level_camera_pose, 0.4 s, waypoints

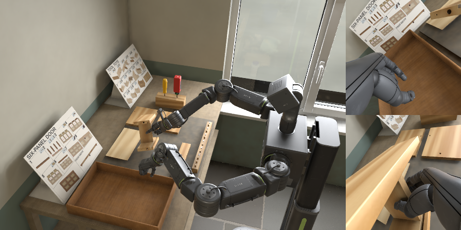R -114 1141 1429, -83 53 -19, 9 46 89, 9, tips 13 29 104, 19 50 105, 5 50 105, -9 36 47, -18 35 42. L -99 1151 1131, 0 100 -1, 96 -1 -28, 14, tips 13 -21 104, 13 -58 106, 5 -36 63, -9 -34 56, -18 -33 50. Base. Camera 2134, 1 58 81, 100 -2 0
R472785607417553481509546589009t500500500i500500500m500500500r500500500l500500500 L475788533500600499596499472014t500500500i500500500m500500500r500500500l500500500 B500500500

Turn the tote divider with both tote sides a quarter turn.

R474785607424547455502571571000t507545466i496475486m498474483 L475788533500600499596500472013r500500499
